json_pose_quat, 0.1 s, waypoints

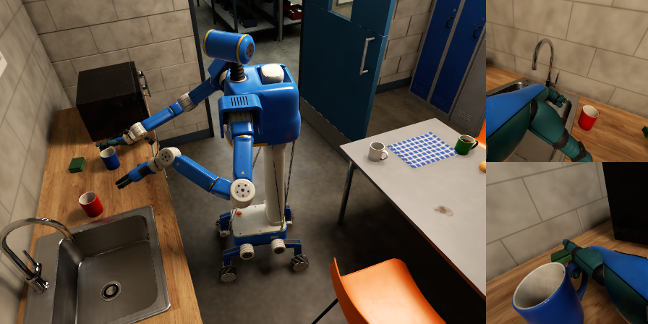R 795 -60 959, 46 76 -47, 86 -52 0, 0, tips 64 96 80, 23 66 97, 5 68 102. L 567 321 1134, 60 -54 -59, -67 -74 0, 96, tips 15 12 123, 21 -106 124, 4 -106 125. Base. Camera 154 1370 2034, -5 -76 -65, -99 12 -7
{"right": {"position": [0.795, -0.060, 0.959], "rotation": [0.253, -0.747, -0.420, -0.448], "gripper": 0.000, "thumb": [0.064, 0.096, 0.080], "index": [0.023, 0.066, 0.097], "middle": [0.005, 0.068, 0.102]}, "left": {"position": [0.567, 0.321, 1.134], "rotation": [0.164, 0.832, -0.320, 0.422], "gripper": 0.096, "thumb": [0.015, 0.012, 0.123], "index": [0.021, -0.106, 0.124], "middle": [0.004, -0.106, 0.125]}, "base": [0.000, 0.000, 0.000]}

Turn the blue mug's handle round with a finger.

{"right": {"position": [0.785, -0.061, 0.958], "rotation": [0.232, -0.765, -0.388, -0.459]}, "left": {"position": [0.566, 0.321, 1.134], "rotation": [0.161, 0.832, -0.321, 0.423]}}
